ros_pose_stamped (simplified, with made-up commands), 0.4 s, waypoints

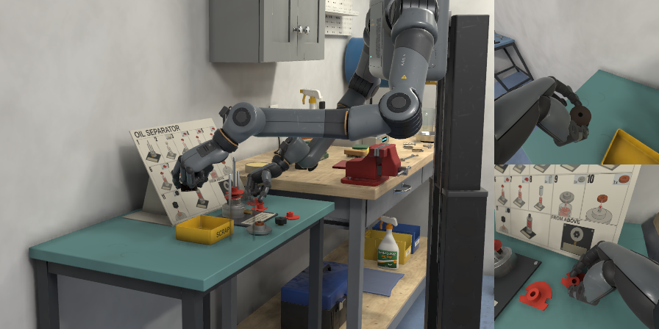R 483 -209 18, 13 59 -80, 93 -35 -11, 4, tips 15 32 123, 25 60 125, 6 44 72, -13 40 63. L 634 322 174, 22 -45 -86, -85 -53 6, 21, tips 17 -21 123, 26 -72 125, 6 -45 63, -14 -43 56. Base. Camera 446 1897 502, 3 -98 -17, -100 -3 0
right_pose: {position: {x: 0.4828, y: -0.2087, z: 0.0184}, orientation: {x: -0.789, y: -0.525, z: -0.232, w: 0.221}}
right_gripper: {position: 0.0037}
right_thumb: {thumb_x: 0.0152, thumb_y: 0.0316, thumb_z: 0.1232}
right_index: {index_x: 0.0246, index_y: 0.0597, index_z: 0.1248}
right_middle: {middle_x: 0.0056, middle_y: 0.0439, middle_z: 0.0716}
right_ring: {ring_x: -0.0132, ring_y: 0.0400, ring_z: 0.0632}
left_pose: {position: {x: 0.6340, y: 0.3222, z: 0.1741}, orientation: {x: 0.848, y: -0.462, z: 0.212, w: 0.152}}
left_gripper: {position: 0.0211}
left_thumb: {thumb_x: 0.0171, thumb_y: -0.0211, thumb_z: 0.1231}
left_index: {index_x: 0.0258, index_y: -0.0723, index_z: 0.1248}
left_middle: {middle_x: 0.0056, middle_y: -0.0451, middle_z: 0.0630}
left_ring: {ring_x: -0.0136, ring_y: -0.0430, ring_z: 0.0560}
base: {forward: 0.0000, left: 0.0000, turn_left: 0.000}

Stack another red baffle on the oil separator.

right_pose: {position: {x: 0.4866, y: -0.2004, z: 0.0725}, orientation: {x: -0.784, y: -0.532, z: -0.229, w: 0.223}}
right_gripper: {position: 0.0000}
right_thumb: {thumb_x: 0.0190, thumb_y: 0.0467, thumb_z: 0.1187}
right_index: {index_x: 0.0237, index_y: 0.0458, index_z: 0.1193}
right_middle: {middle_x: 0.0056, middle_y: 0.0439, middle_z: 0.0675}
right_ring: {ring_x: -0.0132, ring_y: 0.0400, ring_z: 0.0591}
left_pose: {position: {x: 0.6343, y: 0.3222, z: 0.1739}, orientation: {x: 0.848, y: -0.462, z: 0.212, w: 0.152}}
left_gripper: {position: 0.0060}
left_thumb: {thumb_x: 0.0190, thumb_y: -0.0341, thumb_z: 0.1204}
left_index: {index_x: 0.0249, index_y: -0.0602, index_z: 0.1219}
left_middle: {middle_x: 0.0056, middle_y: -0.0452, middle_z: 0.0630}
left_ring: {ring_x: -0.0135, ring_y: -0.0430, ring_z: 0.0559}
